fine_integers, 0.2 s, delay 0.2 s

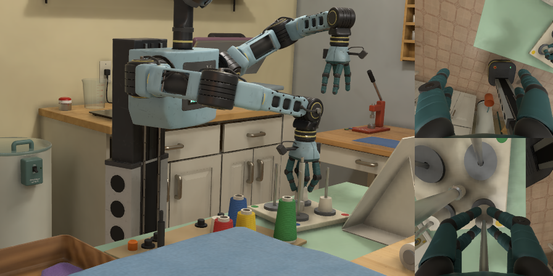R 477 -32 67, 0 0 -100, -87 50 0, 7, tips 18 -11 131, 19 12 131, -19 14 130, -19 -12 131. L 449 300 315, 0 0 -100, 0 -100 0, 112, tips 19 66 131, 19 -66 131, -19 -66 131, -19 66 131. Base. Camera 1076 -1655 524, -48 86 -19, 87 49 3
47695,-3155,6735,15678,-27194,-6,749,1834,-1120,13080,1857,1249,13076,-1857,1357,13045,-1857,-1221,13104,44877,29960,31547,31404,11,-37,11170,1857,6610,13104,1857,-6610,13103,-1857,-6609,13104,-1857,6614,13101,0,0,0

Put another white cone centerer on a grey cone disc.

47667,-3122,6653,15683,-27219,-9,514,1793,-1075,13063,1857,1066,13077,-1857,1167,13053,-1857,-1063,13059,44861,29971,31539,31412,3,-17,11170,1857,6610,13104,1857,-6610,13103,-1857,-6609,13104,-1857,6614,13101,7,20,1
